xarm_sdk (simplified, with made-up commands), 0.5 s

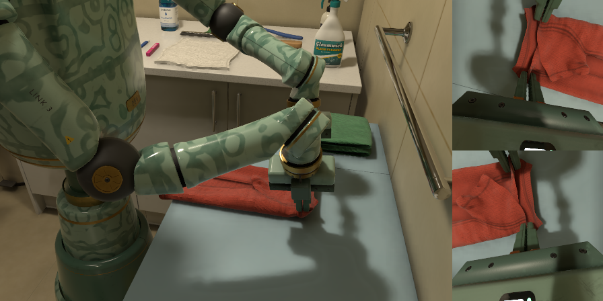R 504 -66 37, 12 26 -96, 99 1 12, 2. L 500 50 39, 13 -26 -96, -99 -3 -13, 6. Base. Camera 477 -647 539, -17 81 -56, 98 21 0
right.set_servo_cartesian([503.6, -66.5, 37.3, 172.6, -15.0, 92.6])
right.set_gripper_position(17)
left.set_servo_cartesian([500.2, 49.9, 38.9, -172.3, -15.3, -90.5])
left.set_gripper_position(47)
base.move(0.0, 0.0, 0.0)

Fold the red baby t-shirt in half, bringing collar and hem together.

right.set_servo_cartesian([486.7, -67.2, 62.2, 155.5, -13.6, 97.2])
right.set_gripper_position(0)
left.set_servo_cartesian([483.9, 50.8, 66.1, -155.2, -14.3, -94.9])
left.set_gripper_position(52)
base.move(0.1, -0.1, 0.0)
